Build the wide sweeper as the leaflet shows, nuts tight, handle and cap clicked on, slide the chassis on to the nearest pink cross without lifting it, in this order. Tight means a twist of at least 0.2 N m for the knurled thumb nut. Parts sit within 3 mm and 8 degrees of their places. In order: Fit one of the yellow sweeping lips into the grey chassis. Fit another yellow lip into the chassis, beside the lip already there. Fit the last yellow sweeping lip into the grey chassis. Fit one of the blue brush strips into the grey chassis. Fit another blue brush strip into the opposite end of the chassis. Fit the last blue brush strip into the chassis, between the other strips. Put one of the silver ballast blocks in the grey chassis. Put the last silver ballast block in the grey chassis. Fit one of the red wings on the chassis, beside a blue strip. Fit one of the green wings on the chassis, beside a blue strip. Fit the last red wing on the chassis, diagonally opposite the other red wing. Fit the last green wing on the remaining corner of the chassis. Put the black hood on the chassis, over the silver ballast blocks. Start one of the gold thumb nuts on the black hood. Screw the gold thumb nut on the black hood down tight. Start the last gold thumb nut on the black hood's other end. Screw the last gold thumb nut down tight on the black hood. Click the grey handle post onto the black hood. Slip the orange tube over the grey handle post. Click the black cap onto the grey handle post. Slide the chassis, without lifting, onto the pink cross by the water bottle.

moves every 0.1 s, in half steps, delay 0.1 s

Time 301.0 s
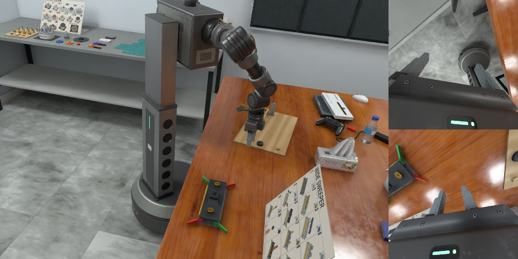C532 R578705556500600500542500591039e547589533 L506671825500600500555500416110e458562818

R548502552500464500500
R549500554500462500503
R548500552500462500500
R549500554500462500500
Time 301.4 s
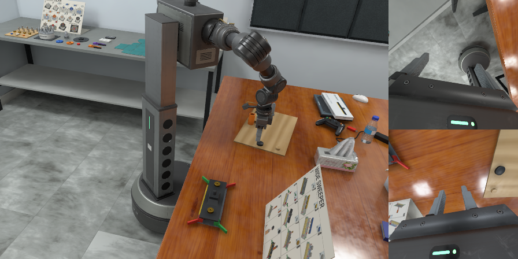C532 R589705568500600500514500599042e562593535 L506671825500600500555500416110e458562818

R545500554500464500500e559534515
R544502556500464500500
R542502557500464500500
R540502558500462500500
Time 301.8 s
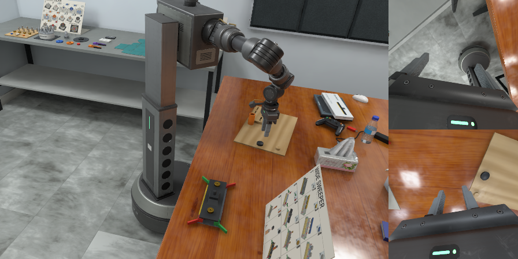C532 R599705579500600500487500599042e575599539 L506671825500600500555500416110e458562818

R538502562500462500500
R536502563500462500500
R531502563500464500500
R531502565500464500500
